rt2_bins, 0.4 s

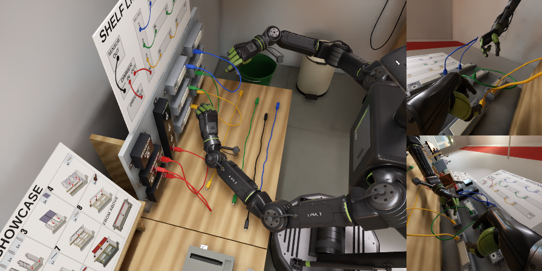R 580 -297 174, 66 38 -64, 16 76 62, 20, tips 15 22 124, 15 71 125, 7 44 74, -10 40 66, -21 39 60. L 649 -117 105, 68 -67 -29, 13 50 -86, 14, tips 15 -26 124, 15 -68 125, 7 -44 74, -10 -40 66, -21 -39 60. Base. Camera 365 675 1066, 20 -56 -80, -96 -28 -5

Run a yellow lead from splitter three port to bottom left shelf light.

0 127 128 130 126 129 127 203 128 130 128 128 126 128 128 128 128 128 128 128 128 128 128 126 129 128 129 128 131 220 128 126 128 128 130 128 128 128 128 128 128 128 128 128 128 128 128 128
